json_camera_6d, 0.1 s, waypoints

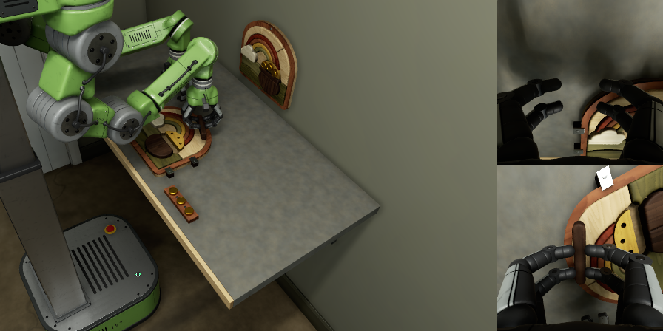R -147 -127 1385, -8 74 67, -97 10 -23, 12, tips 18 -14 130, 18 13 130, -18 14 131, -18 -14 131. L -238 -247 1514, -10 69 72, 59 62 -52, 49, tips 19 32 132, 18 -32 131, -18 -32 131, -18 33 131. Base. Camera 984, 10 -69 -72
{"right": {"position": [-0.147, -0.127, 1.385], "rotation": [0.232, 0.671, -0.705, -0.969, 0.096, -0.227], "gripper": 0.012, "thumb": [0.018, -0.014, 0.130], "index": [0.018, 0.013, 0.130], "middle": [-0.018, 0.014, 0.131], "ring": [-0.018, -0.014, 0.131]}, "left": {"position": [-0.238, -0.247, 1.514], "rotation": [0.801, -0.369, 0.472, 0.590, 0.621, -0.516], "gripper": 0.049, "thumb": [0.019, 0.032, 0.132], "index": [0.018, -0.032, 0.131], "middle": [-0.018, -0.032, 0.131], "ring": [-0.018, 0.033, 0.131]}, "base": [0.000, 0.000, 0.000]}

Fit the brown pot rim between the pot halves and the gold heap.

{"right": {"position": [-0.206, -0.116, 1.367], "rotation": [0.453, 0.630, -0.630, -0.888, 0.259, -0.380], "gripper": 0.000, "thumb": [0.018, -0.009, 0.127], "index": [0.018, 0.004, 0.125], "middle": [-0.018, 0.004, 0.126], "ring": [-0.018, -0.005, 0.126]}, "left": {"position": [-0.238, -0.246, 1.514], "rotation": [0.801, -0.373, 0.469, 0.590, 0.624, -0.512], "gripper": 0.049, "thumb": [0.019, 0.032, 0.132], "index": [0.018, -0.032, 0.131], "middle": [-0.018, -0.032, 0.131], "ring": [-0.018, 0.033, 0.131]}, "base": [0.000, 0.000, 0.000]}
